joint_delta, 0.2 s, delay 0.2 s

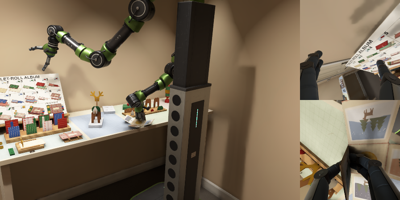R joints -68 12 51 -46 -108 -45, 305 8 32, 19 -37 -91, -42 81 -41, 0, tips 0 -10 144, 12 5 145, -12 5 145. L joints 29 36 86 0 -105 0, 709 564 450, 74 40 -54, -47 -26 -84, 126, tips 0 75 145, 12 -74 147, -12 -74 147. Torso joints 818. Base. Camera -943 1130 641, 69 -67 -27, -69 -73 4

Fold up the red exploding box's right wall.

R497508483513511511503t500497500i500504500m500504500 B500500500
